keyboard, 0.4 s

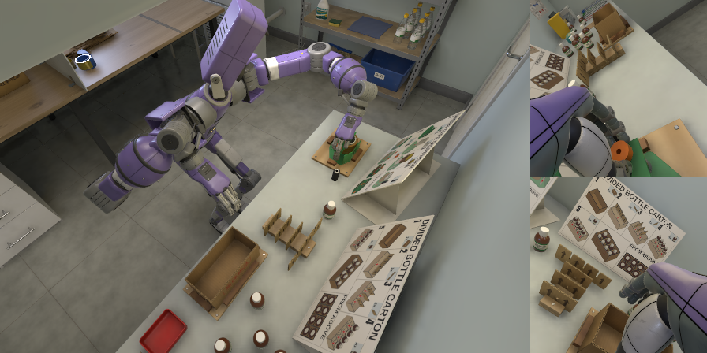R -149 697 442, 0 100 0, 80 0 -60, 96, tips 15 -12 123, 21 106 124, 4 106 125, -13 107 122. L 264 842 760, 0 100 2, 51 -2 86, 18, tips 14 -31 124, 24 -63 125, 6 -64 125, -10 -41 62. Base. Camera 935, -3 81 59, 100 3 0

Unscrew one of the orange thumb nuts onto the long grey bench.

L> a1 q41 x15 ring 0 -1 -3
